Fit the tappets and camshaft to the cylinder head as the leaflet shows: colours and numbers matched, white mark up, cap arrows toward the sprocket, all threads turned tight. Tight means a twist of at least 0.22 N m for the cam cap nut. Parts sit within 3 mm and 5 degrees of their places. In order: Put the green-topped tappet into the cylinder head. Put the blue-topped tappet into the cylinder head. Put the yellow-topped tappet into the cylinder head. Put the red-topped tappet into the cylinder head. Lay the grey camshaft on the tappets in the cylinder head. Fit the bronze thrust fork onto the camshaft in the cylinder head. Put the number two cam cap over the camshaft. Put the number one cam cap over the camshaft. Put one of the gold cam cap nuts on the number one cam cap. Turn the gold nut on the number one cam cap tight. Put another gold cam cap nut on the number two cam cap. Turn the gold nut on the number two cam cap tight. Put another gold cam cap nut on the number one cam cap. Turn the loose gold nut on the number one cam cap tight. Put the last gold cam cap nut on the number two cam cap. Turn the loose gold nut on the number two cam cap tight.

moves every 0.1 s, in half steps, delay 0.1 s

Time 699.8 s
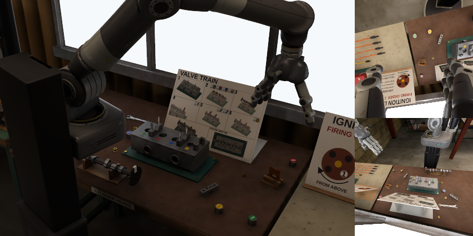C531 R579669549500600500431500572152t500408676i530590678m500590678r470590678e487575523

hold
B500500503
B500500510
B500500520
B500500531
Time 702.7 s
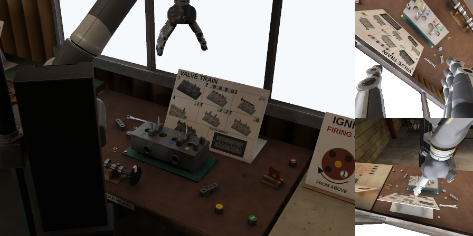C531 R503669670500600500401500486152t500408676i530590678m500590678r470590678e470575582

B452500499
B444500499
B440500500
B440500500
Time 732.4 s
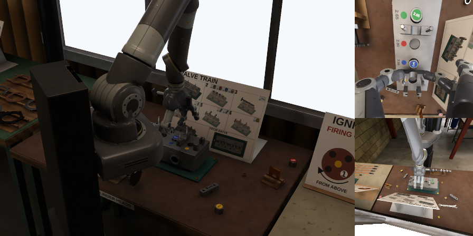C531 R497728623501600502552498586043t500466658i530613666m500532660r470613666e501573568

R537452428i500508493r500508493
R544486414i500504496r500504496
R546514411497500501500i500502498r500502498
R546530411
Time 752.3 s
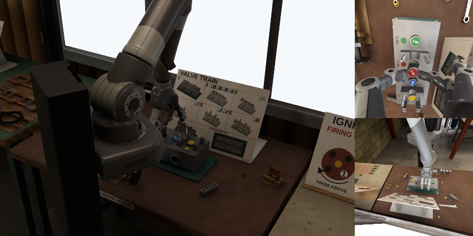C531 R484736632500600500551500586021t500474658i530597676m500519660r470597676e501583582

R499502497
hold
R500500500
hold
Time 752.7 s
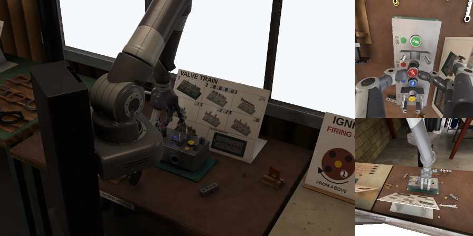C531 R484737632500600500551500586021t500474658i530597676m500519660r470597676e501583582

hold
hold
R500504500501500498500
R501508503
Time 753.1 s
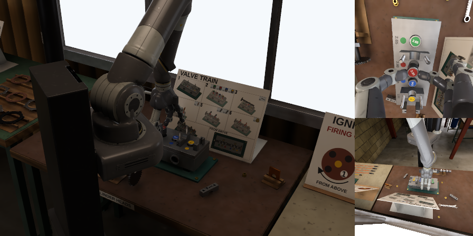C531 R484737632500600501551499586021t500474658i530597676m500519660r470597676e500583583

R498510503501500498500
R501510503
R502510501501500498500
R500510500
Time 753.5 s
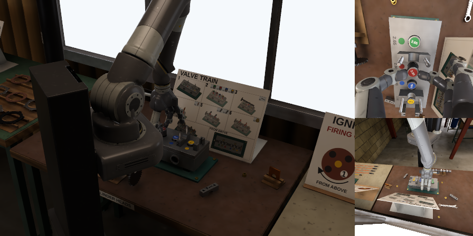C531 R484739633501600501551498586021t500474658i530597676m500519660r470597676e499585585

R498510499
R500510500
R502510501
R500510500
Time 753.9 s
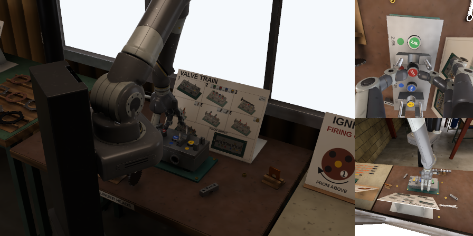C531 R484742633501600501551498586021t500474658i530597676m500519661r470597676e499586587

R500510500
R500512500
R500510500
R500506500
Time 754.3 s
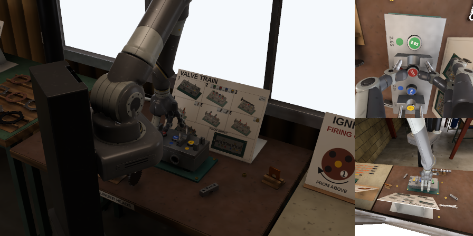C531 R484744633501600501551498586022t500474658i530597676m500519660r470597676e498587588

R500500500
hold
hold
hold
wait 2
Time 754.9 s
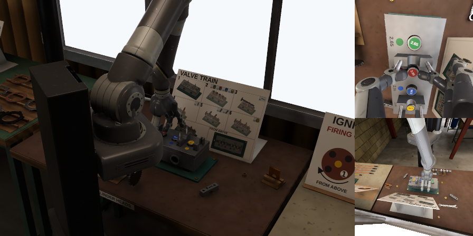C531 R484744633501600501551498586022t500474658i530597676m500519660r470597676e498587588

Rt500504498m500495498
R500498500t500501500m500499500
R500496500t500498500m500501500
R500494500t500497500m500503500
R501484498t500495500m500505500
R501470498t500492500i500512493m500511500r500512493
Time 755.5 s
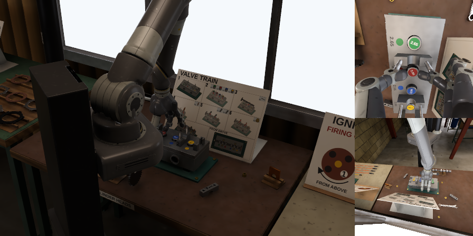C531 R484743633501600501551498586025t500472658i530597676m500520661r470597676e498586587

R500454500t500495500i500517490r500517490
R500442500i500516490r500516490
R500438500i500515489r500515489
R500440500i500512491r500512491
